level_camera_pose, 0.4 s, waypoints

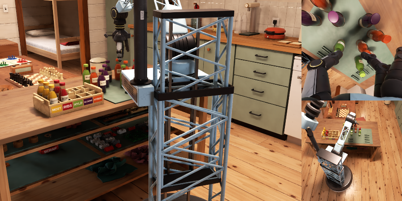R -193 457 2208, 0 100 7, 7 -7 99, 54, tips 0 -40 176, 30 124 157, 0 38 178, -30 122 160. Base. Camera 1464, 0 33 95, 100 0 0
R452614802500600507507493599054t500500500i500500500m500500500r500500500 B500500500

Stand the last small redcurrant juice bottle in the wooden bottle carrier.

R474614832501600508507492599055r500504496
